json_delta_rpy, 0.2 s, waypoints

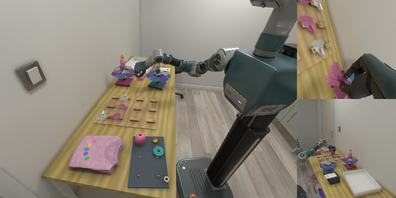R 489 -479 166, 14 -47 -87, 98 17 6, 0, tips 15 36 124, 16 56 125, 6 45 63, -10 43 56, -22 42 51. Base. Camera 526 435 634, -10 -79 -60, -99 11 2

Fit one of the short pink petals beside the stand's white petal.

{"arm": {"position": {"x": -54.8, "y": -31.9, "z": 21.1}, "rotation": {"roll": -0.2, "pitch": 0.4, "yaw": -5.5}, "thumb": {"thumb_x": 1.9, "thumb_y": 11.9, "thumb_z": -4.0}, "index": {"index_x": 1.7, "index_y": -10.9, "index_z": -4.0}, "middle": {"middle_x": 0.0, "middle_y": -0.1, "middle_z": 0.1}, "ring": {"ring_x": -0.1, "ring_y": -0.1, "ring_z": -0.1}, "little": {"little_x": 0.3, "little_y": 0.0, "little_z": -0.1}}, "base": {"forward": 0.1, "left": 0.0, "turn_left": 0.0}}
